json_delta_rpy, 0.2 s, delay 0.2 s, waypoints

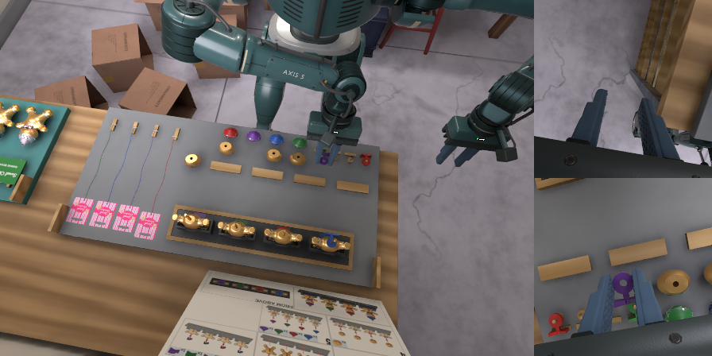R 420 69 104, 34 1 -94, 1 -100 -1, 21. L 369 372 106, 20 2 -98, 1 -100 -1, 34. Base. Camera 733 -22 746, -35 -6 -94, -17 98 1

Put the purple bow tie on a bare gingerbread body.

{"right": {"position": {"x": 51.8, "y": -84.2, "z": 15.0}, "rotation": {"roll": -0.2, "pitch": -0.3, "yaw": -0.1}, "grip": 0.00}, "left": {"position": {"x": 0.0, "y": -0.2, "z": 0.0}}, "base": {"forward": 0.3, "left": 0.6, "turn_left": 0.0}}
